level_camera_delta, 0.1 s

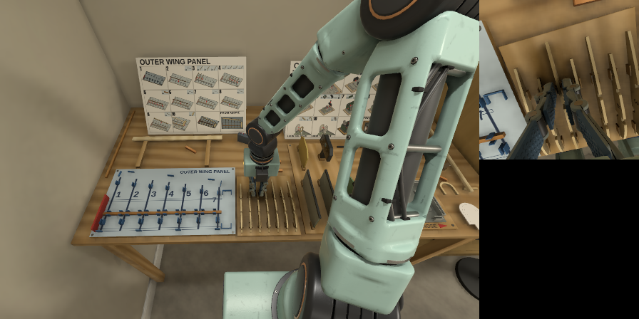R 60 644 381, 0 100 0, 100 0 2, 13. Base. Head -1 52. Camera 1536, 0 78 62, 100 0 0

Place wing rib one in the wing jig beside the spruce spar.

R500500500500500500487
